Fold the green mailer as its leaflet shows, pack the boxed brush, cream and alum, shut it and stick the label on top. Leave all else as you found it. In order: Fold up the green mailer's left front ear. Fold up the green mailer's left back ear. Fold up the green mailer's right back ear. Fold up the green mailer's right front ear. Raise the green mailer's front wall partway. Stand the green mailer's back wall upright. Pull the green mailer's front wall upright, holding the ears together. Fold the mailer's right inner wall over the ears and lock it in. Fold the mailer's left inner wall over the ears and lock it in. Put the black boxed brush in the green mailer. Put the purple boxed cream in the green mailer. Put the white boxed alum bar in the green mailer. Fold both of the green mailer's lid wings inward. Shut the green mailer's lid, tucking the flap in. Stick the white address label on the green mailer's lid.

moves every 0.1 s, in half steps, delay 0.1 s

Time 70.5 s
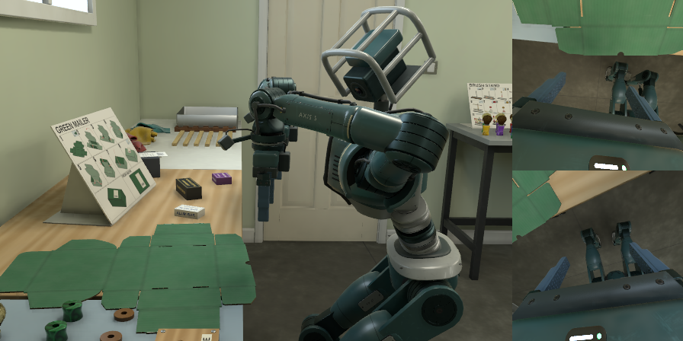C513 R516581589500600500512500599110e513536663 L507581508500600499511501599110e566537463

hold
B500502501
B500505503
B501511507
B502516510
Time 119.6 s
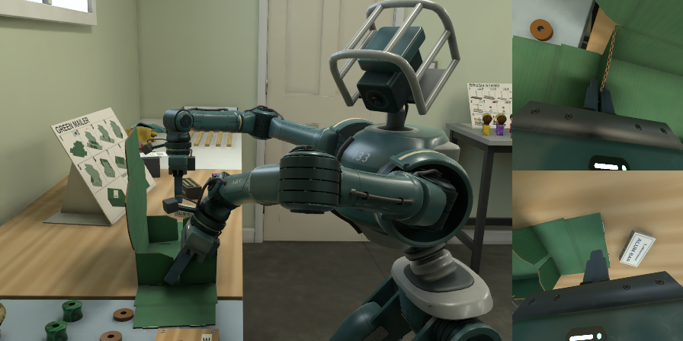C513 R450603590501600491489509599000e506556643 L458615495447584493487500599002e519547435

R497518502500500500540
R495534503500500500540
R494550501500500500534
R497556499
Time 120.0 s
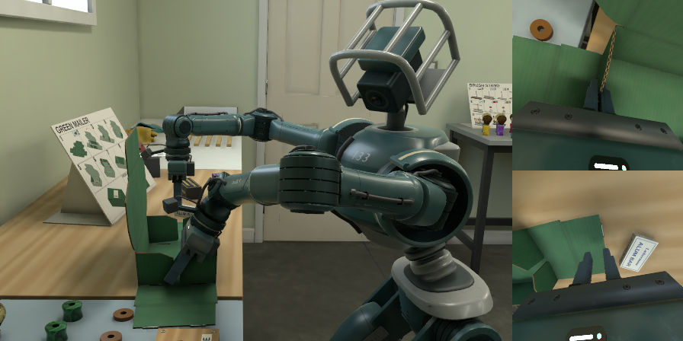C513 R450608591501600491489509599026e506558643 L458615495447584493487500599002e519547435

R499550498
R499538498
R499522498
hold
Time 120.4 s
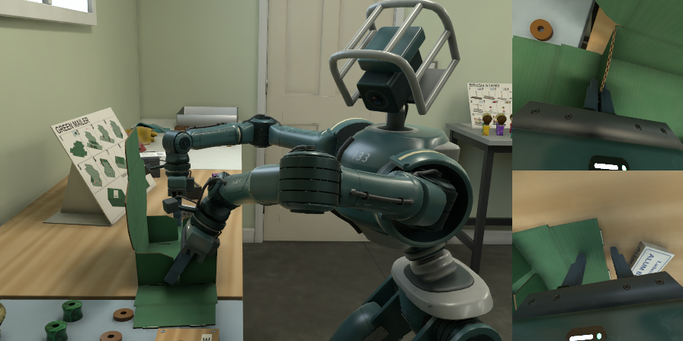C513 R449618590500600491489509599046e505563644 L458615495447584493487500599002e519547435

hold
R501506490 L502512499499500503500
R502508480
R502510473
R502510473
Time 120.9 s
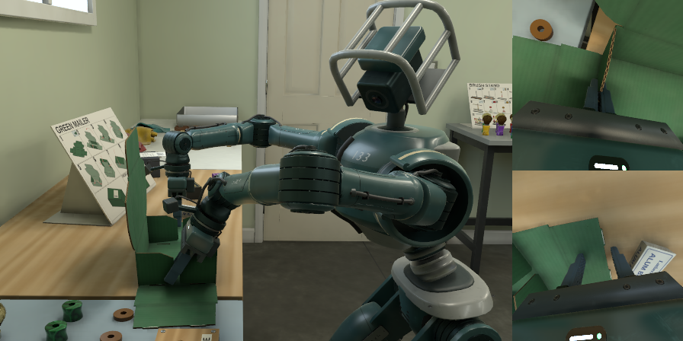C513 R450618590500600493489507599048e505563643 L458615495447584493487500599002e519547435

R503510477496498498500
R501506483
R502492485
R502474480e502486499
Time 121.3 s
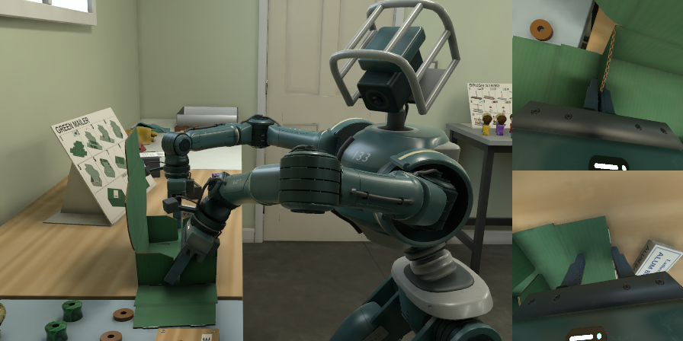C513 R450618587501600494489506599048e503563641 L458615495447584493487500599002e519547435

R503460477e500476496 L501512502
R504458472e494484490 L499512503
R505462466e492486486
R505470462
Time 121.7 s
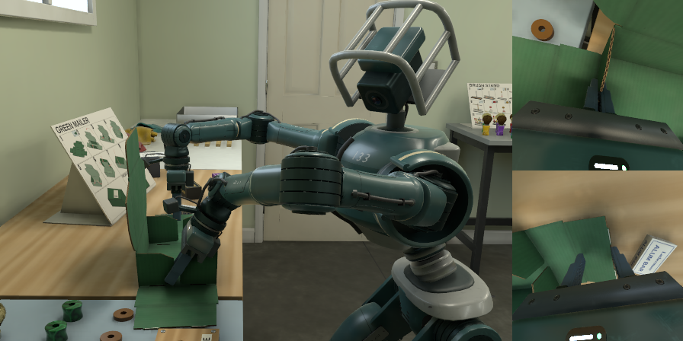C513 R450611585501600493489507599049e503559640 L458615495447585494488500599002e520547434

R507478454
R505482455
R501482486490498499507
R490484530487498498500
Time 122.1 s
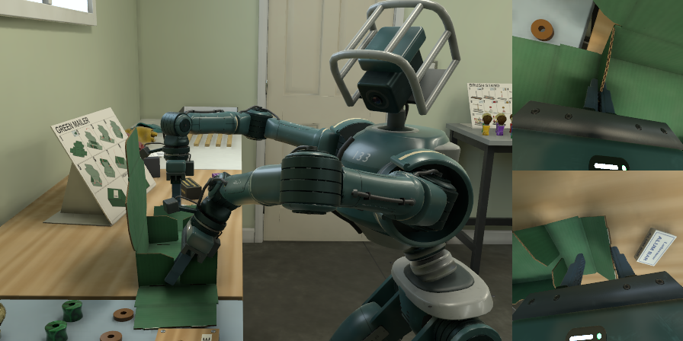C513 R450603579500600494489506599048e501556636 L458615495447585494488500599002e520547434

R472488561489500497500
R455496569
R449506570
R450514565e499500498
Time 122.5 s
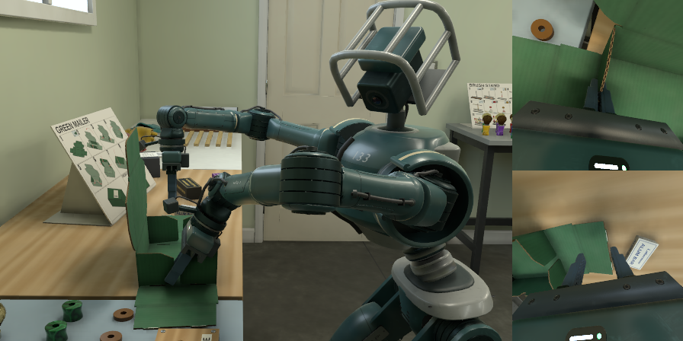C513 R444601592502599487489513599046e503557640 L458615495447585494488500599002e520547434

R463534548
R478554525
R490566511
R497560502
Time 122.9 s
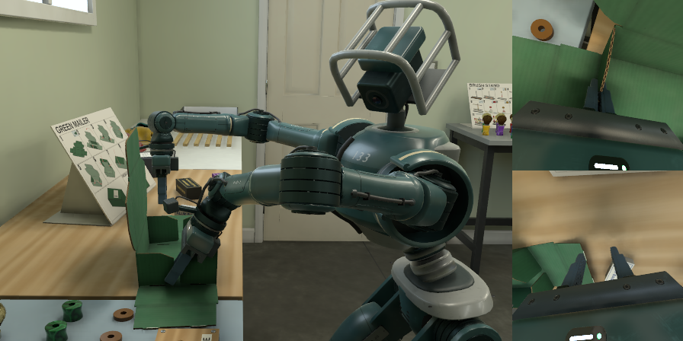C513 R438608600502599487489513599046e503560640 L458615495447585494488500599002e520547434

R498538501501500502500
hold
hold
hold
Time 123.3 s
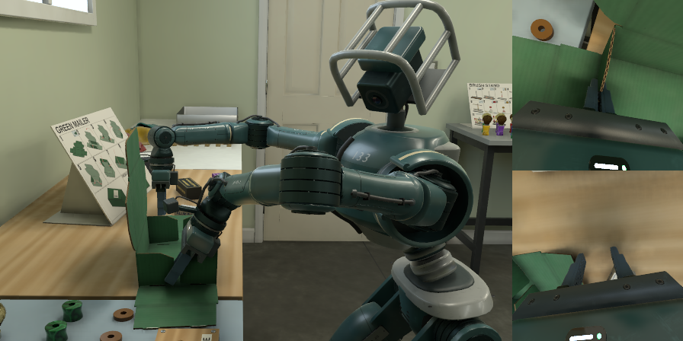C513 R437616601501599488489512599046e503563641 L458615495447585494488500599002e520547434

hold
hold
R500500500
hold
R499500498
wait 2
R499506494504500500514
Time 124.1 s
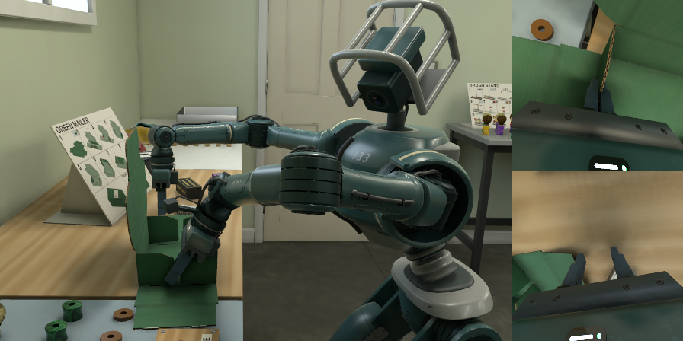C513 R437616601501599488489512599046e503563641 L458615495447585494488500599002e520547434

R499508487507500500500
R498506489
R499502487
R501494478492498498500
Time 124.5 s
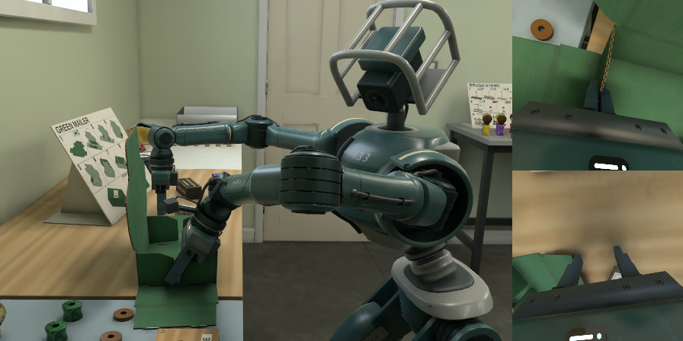C513 R437616601501600491490509599058e503563640 L458615495447585494488500599002e520547434

R504482467486498497500
R505474455487498498500
R508472444490498499500
R511472437
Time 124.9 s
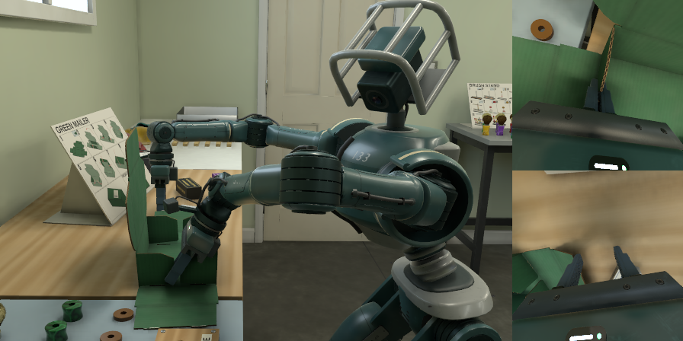C513 R437612598501599485490515598057e502562640 L458615495447585494488500599002e520547434

R512470442e490476480
R514458450497500499500e492474484
R519456449495500499500
R525464448486500497500
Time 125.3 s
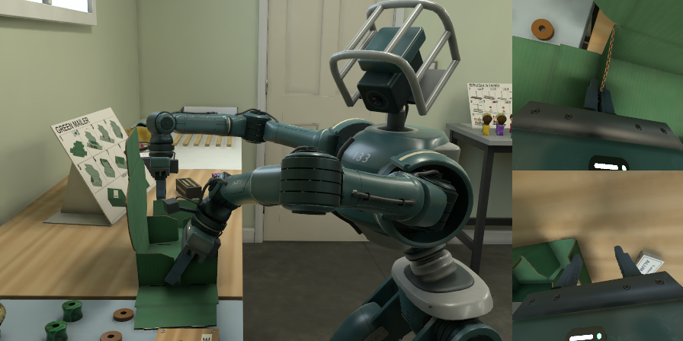C513 R440603585502598482489518598060e500558636 L458615495447585494488500599002e520547434

R534470447479498496500
R536482448470498497500
R535492446465500496500
R534500444464500494500
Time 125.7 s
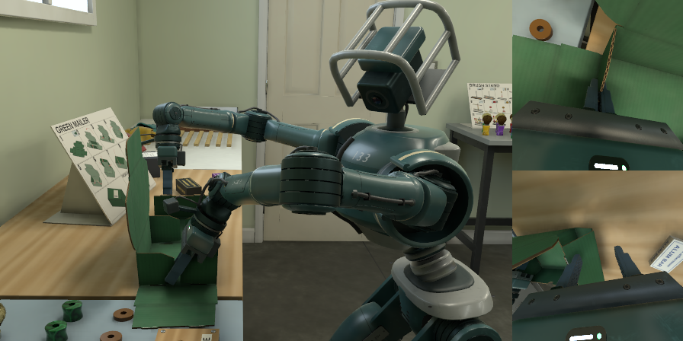C513 R447596573503594467489533594060e501558638 L458615495447585494489499599002e520547434

R535506442466498495500e511522519
R529512443474498495500
R520516444482500497500
R513518443
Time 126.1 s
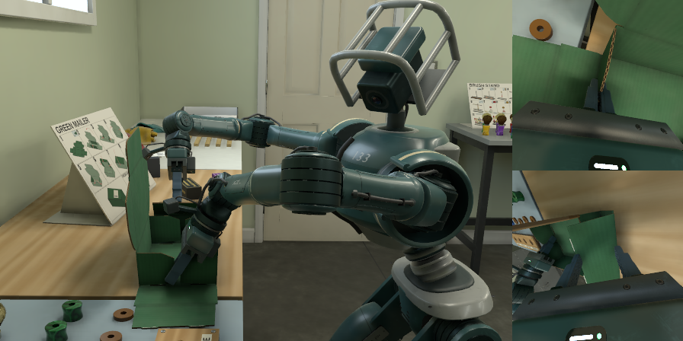C513 R454597561506583445490555583060e504563641 L458615495447585494489499599002e520547434

R512532439501498497500
R513548443514496496500
R511562456527496498500
R508570470531500500500
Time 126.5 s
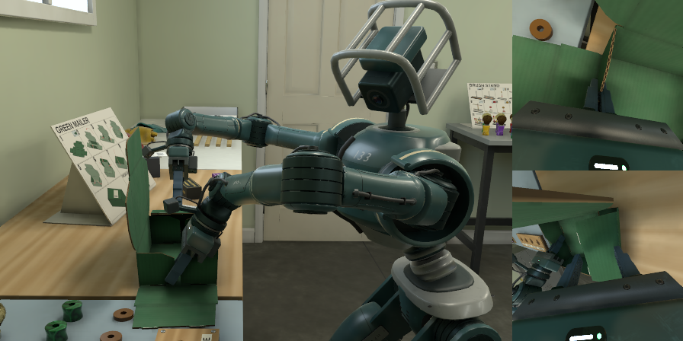C513 R455594553502585447490552585058e500561636 L458615495447585494489500599002e520547434

R504568479527502507500
R499564482523504514500
R491566482519506519500
R485570483514506524500e493500485
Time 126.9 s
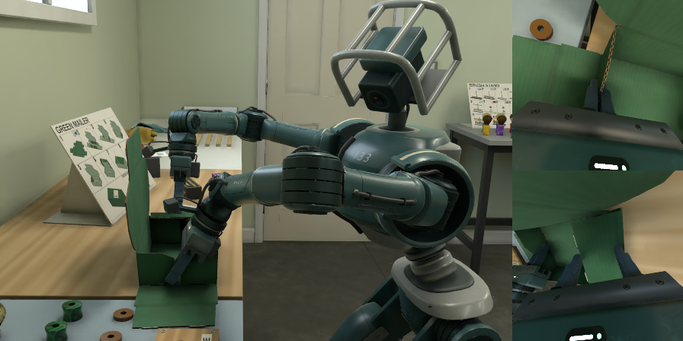C513 R455598550493595471488528595061e497555628 L458615495447585494488500599002e520547434

R481576484513504525500
R493506500500500496500 L493506500501500497500
R494506501490498483500
hold
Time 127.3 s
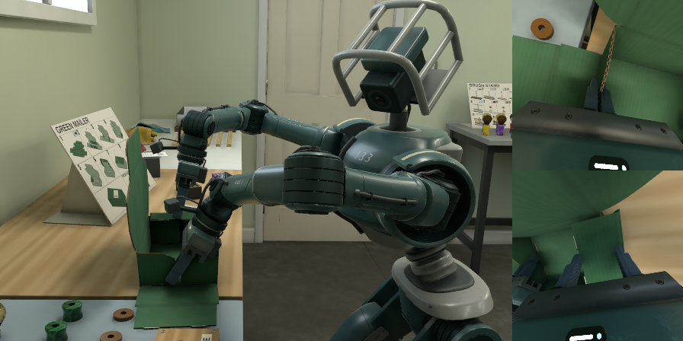C513 R455598549482597484489514598061e496550625 L458615495447585494489499599002e520547434

hold
L500506500
R497506499496500500473
R495506508490502499500
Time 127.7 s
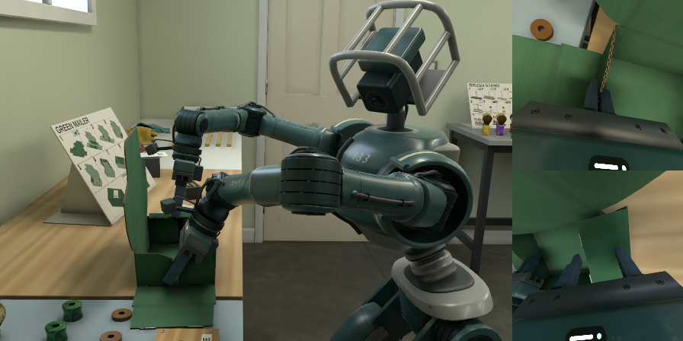C513 R454598549484597480488518598061e496552626 L457615494448585494489500599002e520547434

R496508512485504498500
R497510514
R497510511
hold
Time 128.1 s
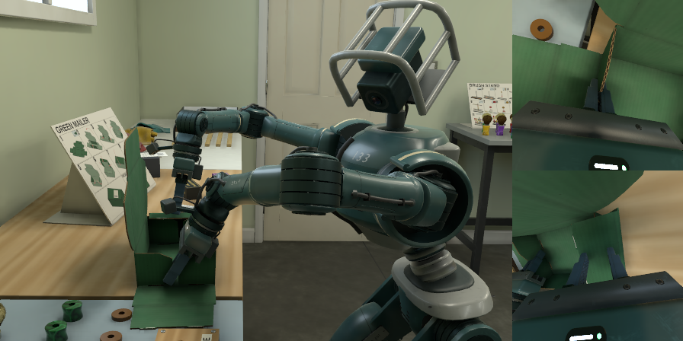C513 R454598552484595473490525596034e498554631 L457615494448585494489500599002e520547434

R497510502503502498500
R498508501516502500500
R498508501528500500500
R499506498532500499500
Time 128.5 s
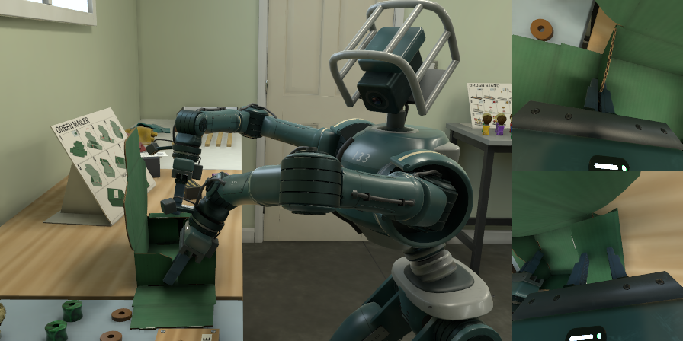C513 R454598552485596478491520597034e498553629 L457615494448585494489500599002e520547434

R497506499533500501500
R497506499533500501500
R498508501529500501500
R498508501517500501500
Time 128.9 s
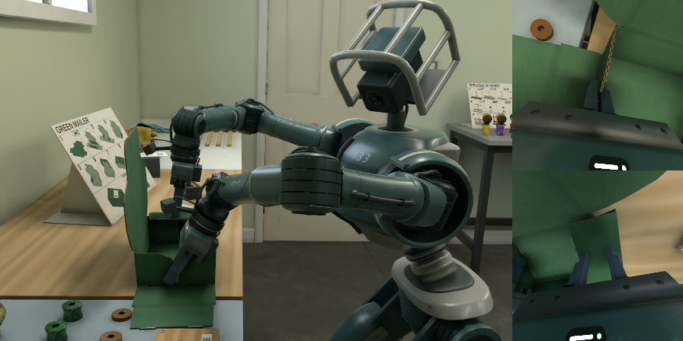C513 R454598552485599502490497599033e494548618 L457615494448585494489500599002e520547434

hold
hold
R497510507501500497539
R497510514500500496500
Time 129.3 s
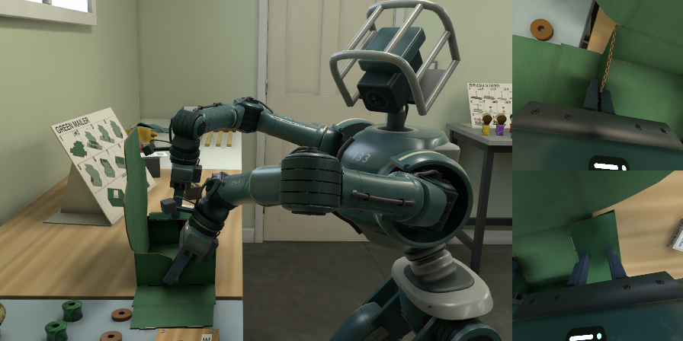C513 R454598552484598508490490599033e494547615 L457615494448585494489500599002e520547434

R496510516500500496500
R497510514500500496500
R496508512
R496508512498502497500
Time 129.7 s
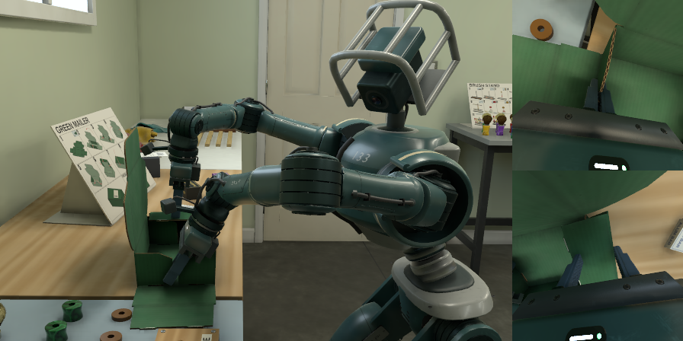C513 R453598555487599506490493599062e494548617 L457615494448585494489500599002e520547434

R497510507489502493500
R497514507479500492500
R498514504474500492500e508520537
R497514502475500489500
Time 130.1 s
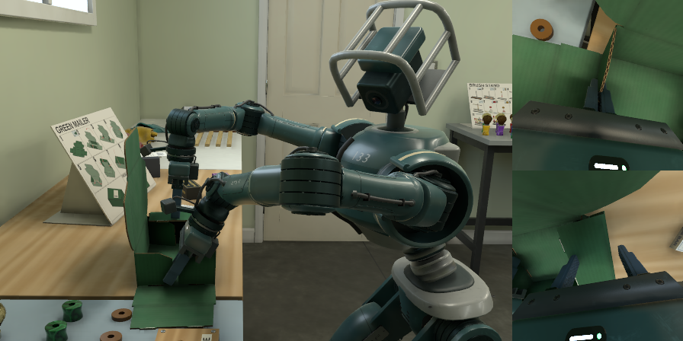C513 R453599556492600495490504599072e495551622 L457615494448585494489500599002e520547434

R497514499475498489500
R496514498473498490500
R498514497473500490500
R498514497476500491500
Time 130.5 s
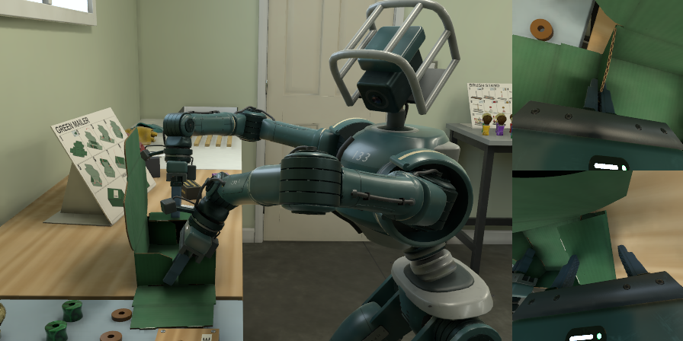C513 R453601555499597474490526596072e497556629 L457615494448585494489500599002e520547434

R496510498486500497500
R496506500497500499500
hold
hold
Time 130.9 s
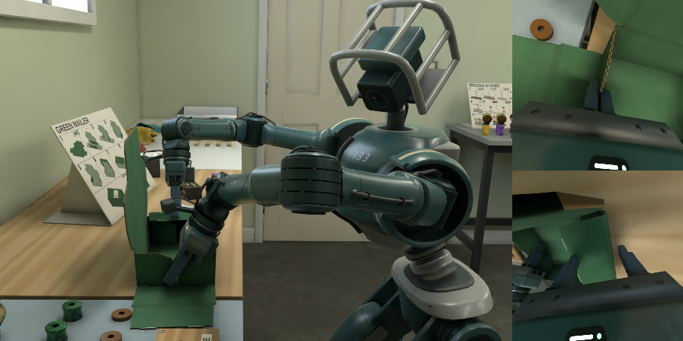C513 R453602555503592462491538592072e498561633 L457615494448585494489500599002e520547434

R499502487500500500488
R502500473498500501500
R502506468501502506500
R500512472507504512500
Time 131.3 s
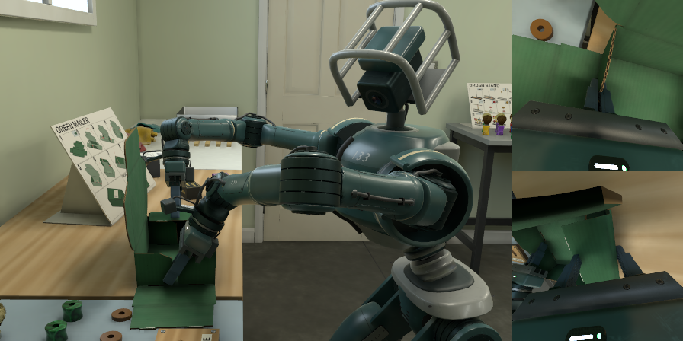C513 R454602552503592461491539592061e497561631 L457615494448585494489500599002e520547434

R497516483514506520500e497478488
R496520493520506525500e497476488
R493522497521506527500
R492522498520506530500
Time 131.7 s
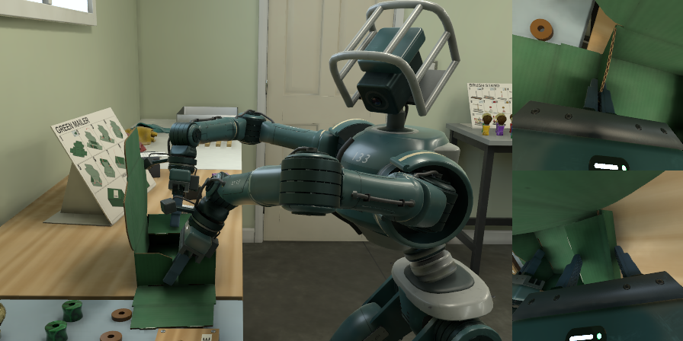C513 R453605548489595471490528595060e496557628 L457615494448585494489500599002e520547434

R489524497519506531500
R487524498519504531500
R486524499517504532500
R488520500516502530500
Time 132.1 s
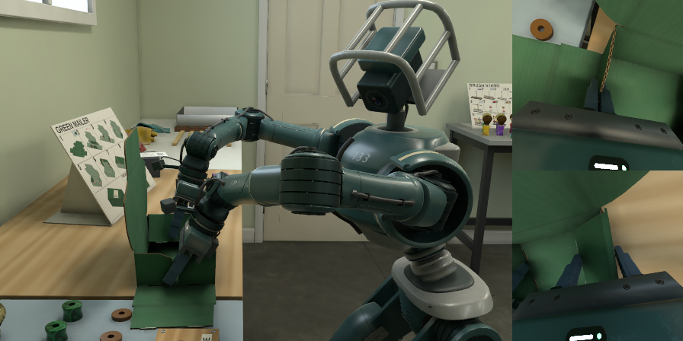C513 R451611547463592488489508599060e495554624 L457615494448585494489500599002e520547434

R493512500510502517500
hold
R498502501500500500500
hold
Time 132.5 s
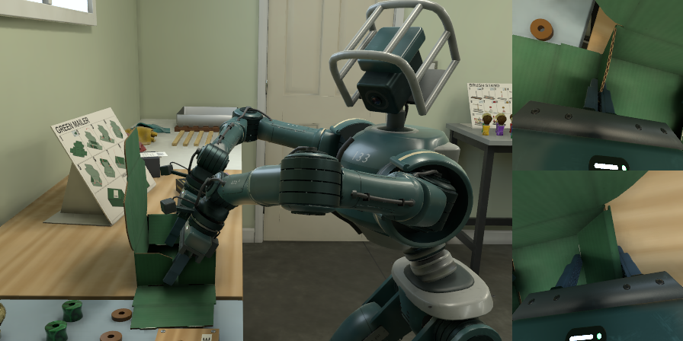C513 R450613547453588494490501599060e494554622 L457615494448585494488500599002e520547434

R499502503500500500460
R497502511500500500460
R495502519502500499460
R496500521502500499490
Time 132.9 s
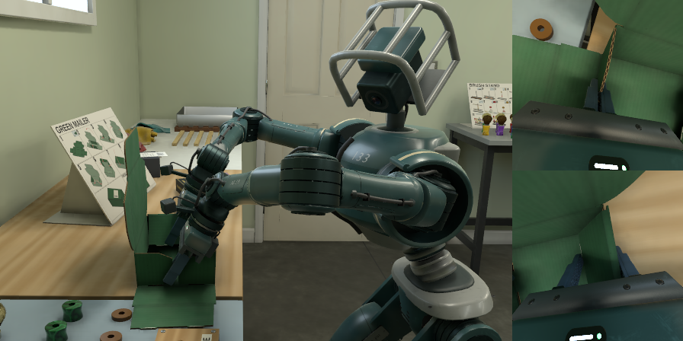C513 R450613548453588494490501599051e494554623 L457615495448585494488499599002e520547434

R496500521503500501490
R498502513503500501479 L500506500501500502500
hold
R498512504e500498500
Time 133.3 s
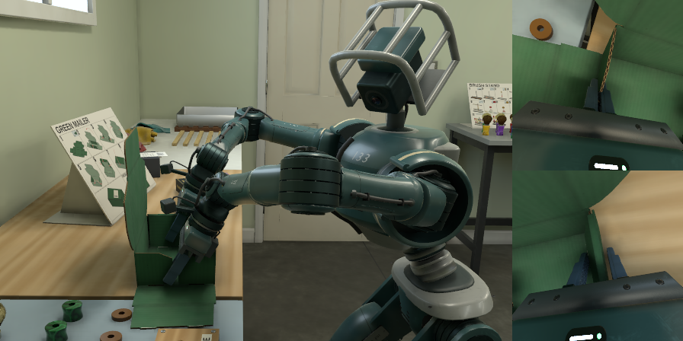C513 R450613552453588495489500599028e496555625 L457615495448585494489499599002e520547435

R498522504e499502498
R499532503
R499542503
R499544503
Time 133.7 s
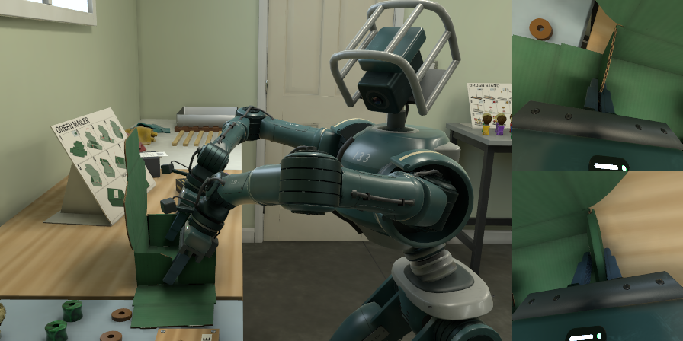C513 R449613552452587493490502599024e496554626 L457615495448585494488500599002e519547435

hold
hold
hold
R499536505
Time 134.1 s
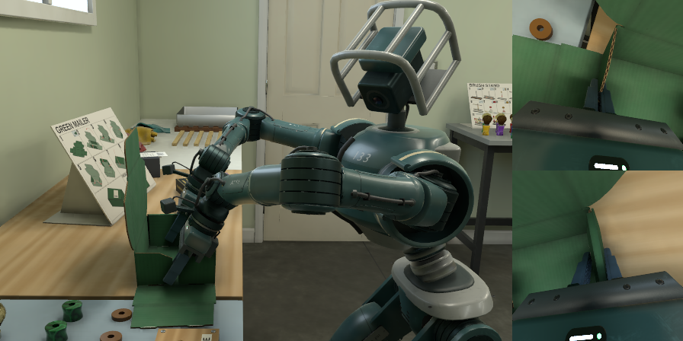C513 R449613552451587494490502599024e496555626 L457615495448585494488500599002e519547435

R496534509
hold
hold
hold
R498522508506500494490
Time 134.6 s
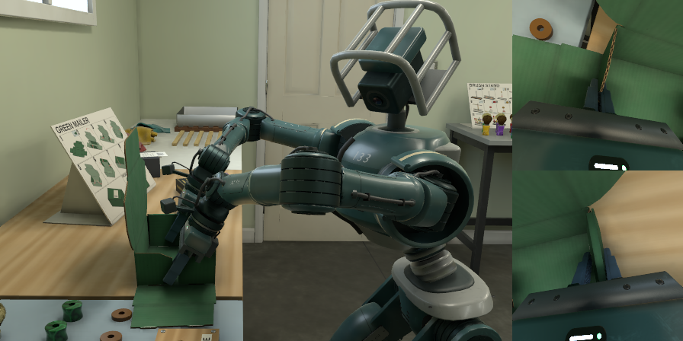C513 R449614552451587493490502599023e496555626 L457615495448585494488500599002e519547435

R498514508
R498510508
R497510507506498499490
R497510507506498499490
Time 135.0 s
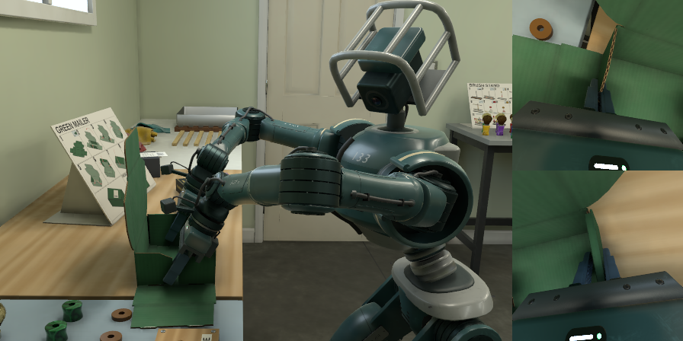C513 R449613552453588493490502599020e496555627 L457615495448585494488500599002e520547435

R499510505506500499491
R498510504504500500491
R499510503504500500492
R500510500504498500494
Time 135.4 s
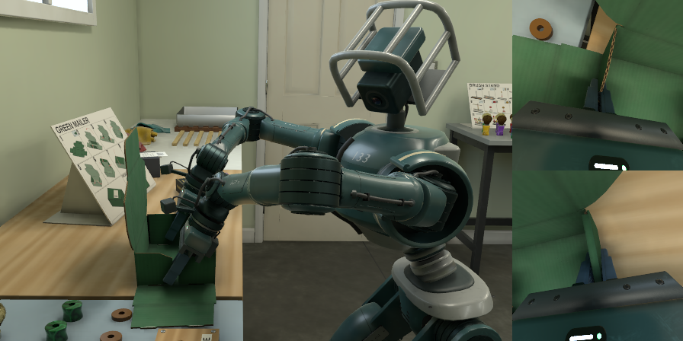C513 R449613553453588494490502599012e496555627 L457615495448585494488500599002e520547435

R499510498503498498495
R499510498502498499495
R501510497500498500495
R501514497
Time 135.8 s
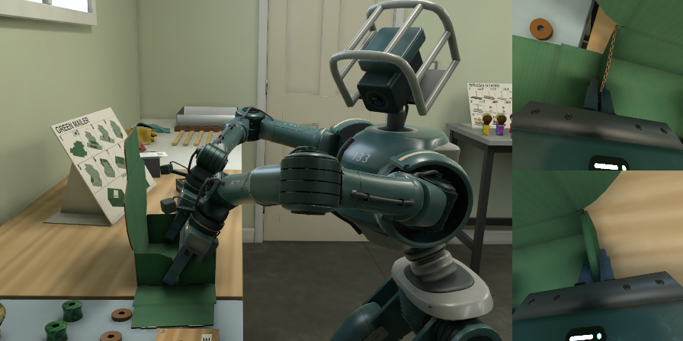C513 R449614553453588495490500600009e496555626 L457615495448585494488500599002e520547435

R500526500499498498500
R498532501
R499534503
hold
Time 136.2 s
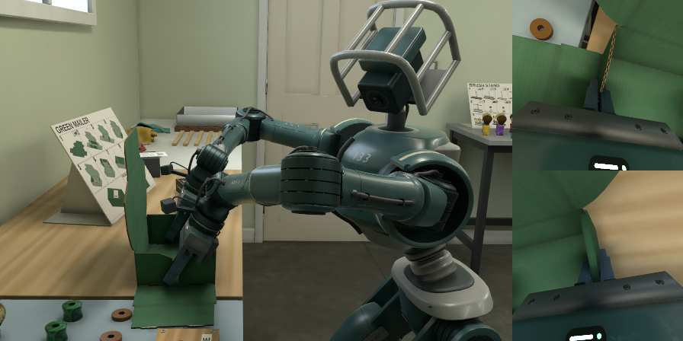C513 R449614553452588495490500600009e496555627 L457615495448585494488500599002e519547435

R501532502501498497500
hold
hold
R501534502501498497508
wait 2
R498526501500500500508
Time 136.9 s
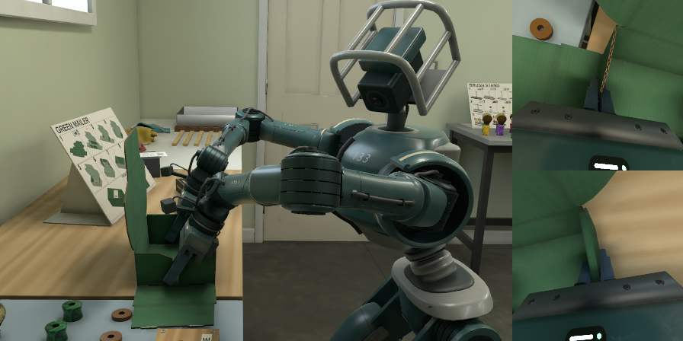C513 R449615554453588495490500599010e496556627 L457615495448585494488500599002e520547435

hold
hold
hold
R497528502501498502490
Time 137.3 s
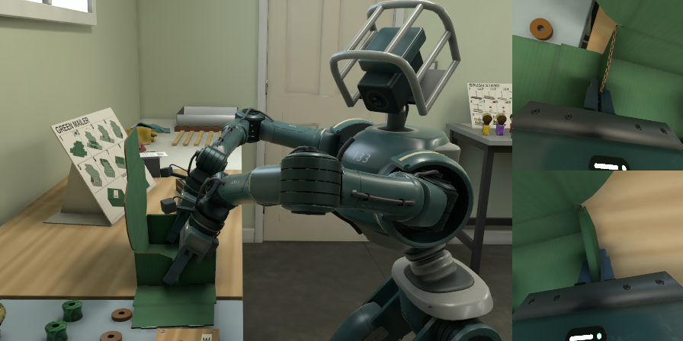C513 R449615554454589495490500600010e496556626 L457615495448585494488500599002e520547435

R497534502
hold
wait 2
R497534502501498502505
hold
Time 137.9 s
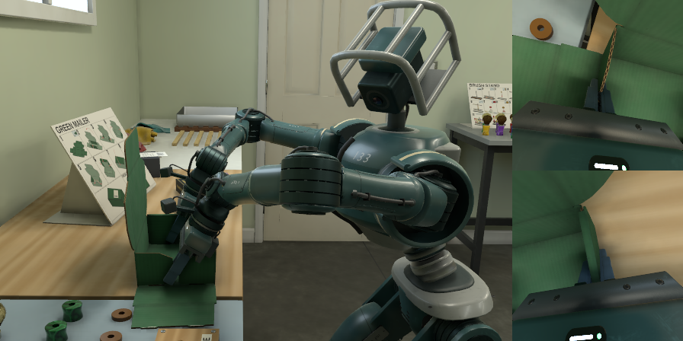C513 R449615554454589495490500600009e496556626 L457615495448585494488500599002e519547435

hold
hold
hold
R497522502498498501490 L500506500501500502540
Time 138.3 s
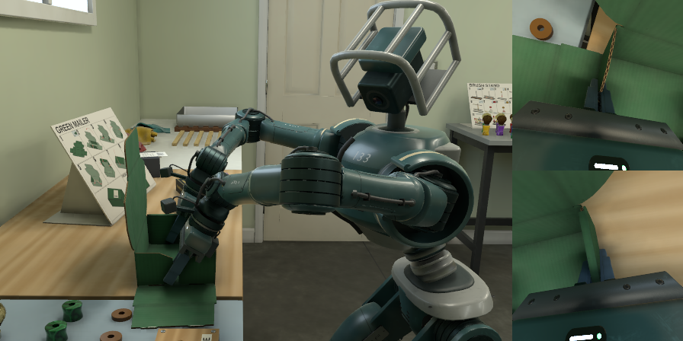C513 R449615554454589496490500600009e496556626 L457615495448585494488500599002e519547435

R497510502e501498502 L502502499501500502540
R497508502 L517476501501500502540
L535446504
R498508501501500502500 L543430505
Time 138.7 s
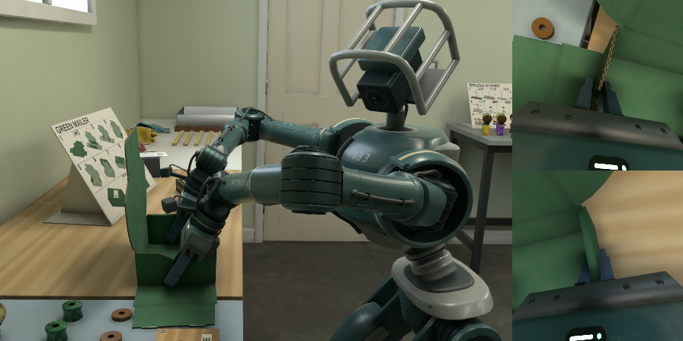C513 R449615554454589495490500599009e496555627 L459613495448585494488499599023e521546434

L540432504500500500500
L532438502500500493500e524466493
R498508504 L522446498504502484500e520472495
R496508516 L503468493507502477500e510490497
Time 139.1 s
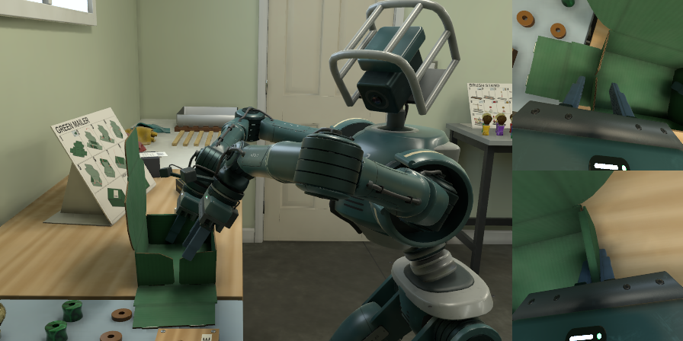C513 R449615554454589495490500599009e496555626 L468598495449586495488499599045e526539431

R495508531 L484490489510500470500
R493508539 L477500488511502468500
R493508539 L476504484511502468500
R495508538 L483514464509502469500
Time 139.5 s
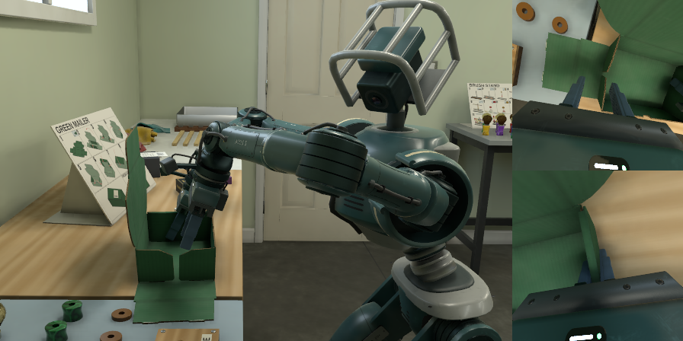C513 R448615559454589495490500599009e498555631 L466593493468595502489494599045e526539431

R495508538 L489528443506502471500
R493508539 L496540428505502474500
R494508536 L501552425503502477500e510530478
R497514518 L503570442501502486500e508530481
